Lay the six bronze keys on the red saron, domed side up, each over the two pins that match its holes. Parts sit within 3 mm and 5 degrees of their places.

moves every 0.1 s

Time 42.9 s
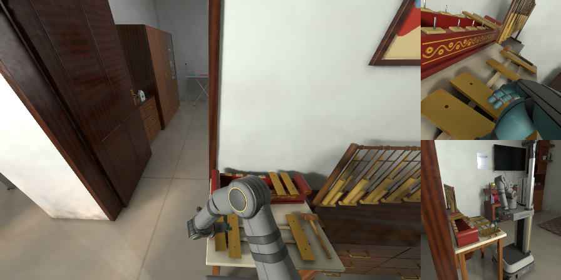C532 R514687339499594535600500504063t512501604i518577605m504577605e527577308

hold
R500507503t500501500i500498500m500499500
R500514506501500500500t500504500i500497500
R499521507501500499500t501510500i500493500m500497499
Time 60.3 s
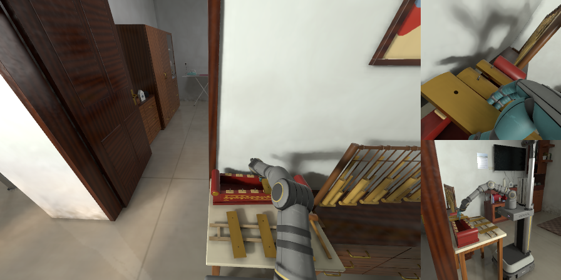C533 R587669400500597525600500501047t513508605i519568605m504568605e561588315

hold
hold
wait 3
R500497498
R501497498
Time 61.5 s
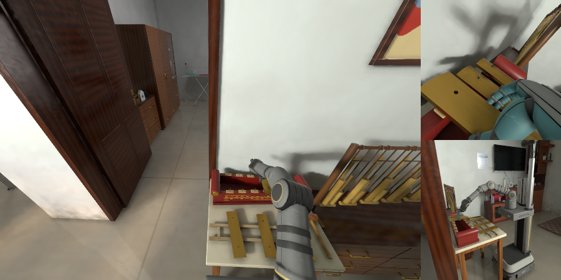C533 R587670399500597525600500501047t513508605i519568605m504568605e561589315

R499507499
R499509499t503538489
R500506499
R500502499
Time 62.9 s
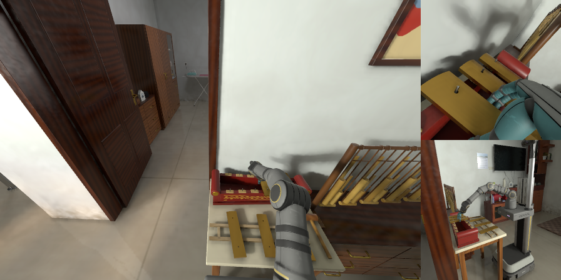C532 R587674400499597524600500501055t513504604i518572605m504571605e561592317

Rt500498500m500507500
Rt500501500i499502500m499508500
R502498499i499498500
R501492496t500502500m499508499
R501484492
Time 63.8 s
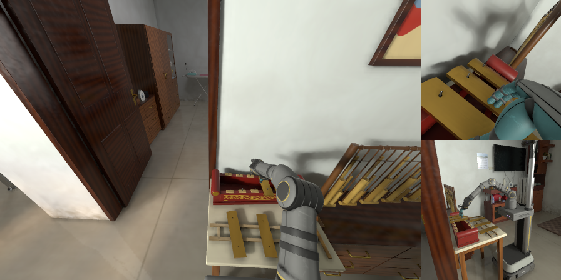C532 R586665394500597525600500501059t513504604i517574605m503578605e561579309

R486493439505503500500
R485501435506503500500
R486508435507503500500
R486514436507503500500
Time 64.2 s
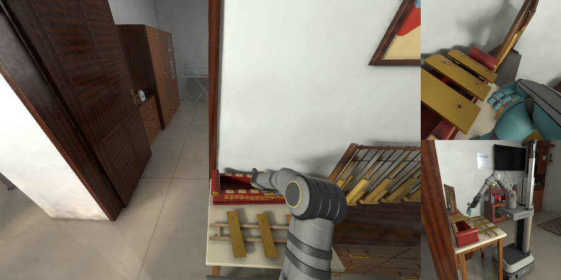C532 R581662371501594533600500498057t513504604i517574605m503574606e557565297

R486520439506503500500
R486527442504502500500
R487533446502502500500
R488537449
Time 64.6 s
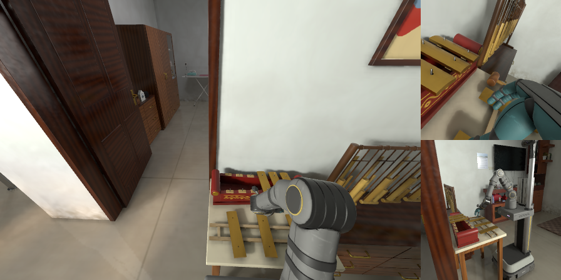C532 R577670351502592539600500495057t513504604i517574605m503574606e553561293

R490536456e505511515
R492532462
R494524473
R496517481
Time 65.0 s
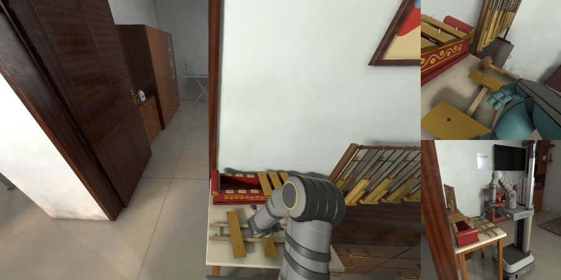C532 R574682337502592539600500494057t513504604i517574605m503574606e555565298

R498509490
hold
hold
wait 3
R500500501
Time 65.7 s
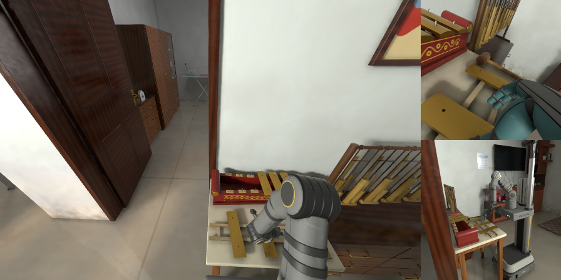C532 R573684335502592539600500494057t513504604i517574605m503574606e555566299

R501501502
hold
hold
hold
R500509503496500500500t500497500i500503500m500503500
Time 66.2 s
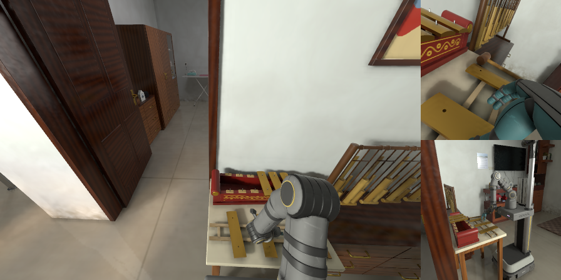C532 R573684335502592539600500494057t513504604i517574605m503574606e555566300

R500518506493500499500t500496500i500504500
R500527508490500499500
R501529507491500498500
R501526504493500499500
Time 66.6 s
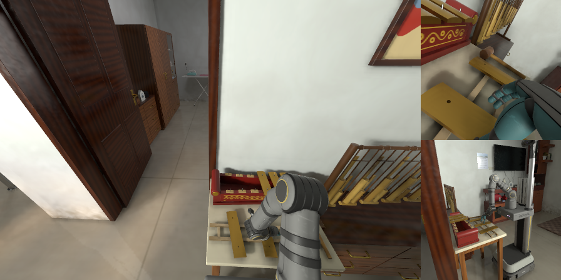C532 R573691337503595531600499494063t513501605i518577605m503577606e556573306

R501521501
R500512500
hold
hold
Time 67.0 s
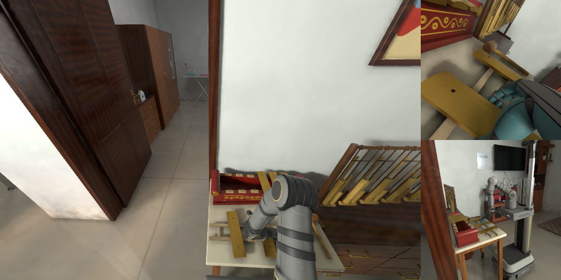C532 R573697337504596527600497494064t513501604i518577605m503577606e556577310

hold
Rt500505500i500496500m501495500
R500500501
Rt500505500i500495500m500495500
Rt500505500i500495500m500495500
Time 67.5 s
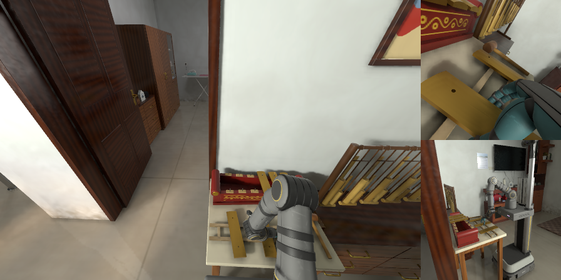C532 R573697337504596527600497494054t513506605i517573605m504573606e556578310

Rt500505500i500495500m500500499
Rt500501500i500501500
Rt500513499i500492500m500495499
Rt501527496i500483498m500489499
Rt503536491i500475496m500485498
hold
R501495501t503537490i499474495m500485497
R501488501
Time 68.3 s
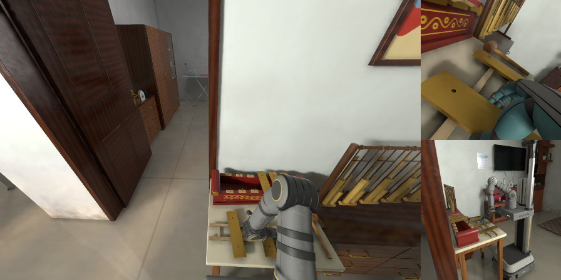C532 R573697337504596527600498494049t513509605i518571605m503571605e556577310

R501474501t503537489
R500457500
R500439499
R500431500
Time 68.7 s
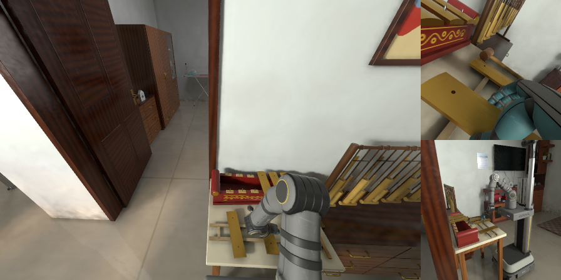C532 R573686338504596527600498494049t512509605i517570605m503570605e555568301

R500431508
R499437521
R497450538500499500500
R496466553
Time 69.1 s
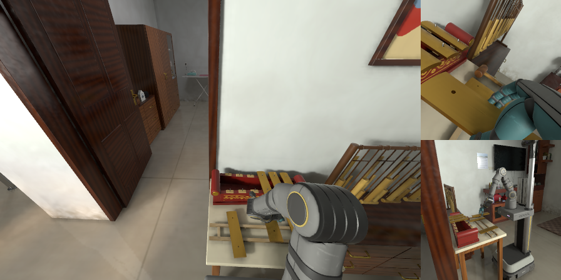C532 R573665343504596527600497495049t512509605i517570605m503570605e550557286

R496483562
R496493566500499500500
R496498566
R495498567e509532539
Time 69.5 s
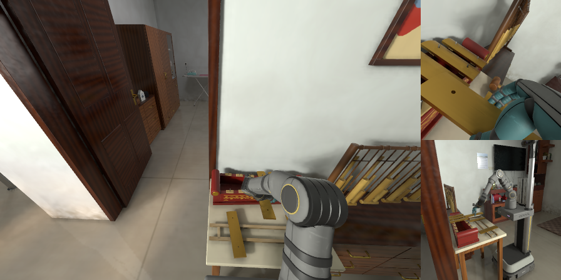C532 R571662365503596526600498496049t512509605i517570605m503570605e552563296

R495498566501499500500
R495498567
R496499562502498500500
R496501556
